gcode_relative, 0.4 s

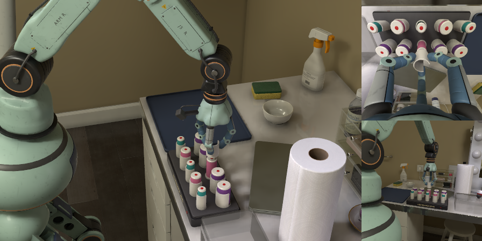R 432 -156 146, -1 0 -100, 47 88 0, 28, tips 0 -22 146, 19 11 146, -19 11 146. Base. Camera 88 -1325 1101, 17 79 -58, 98 -22 0

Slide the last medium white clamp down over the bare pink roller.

G91 G1 X-0.3 Y-0.1 Z-27.8 A0.0 B0.0 C0.0 S13.3
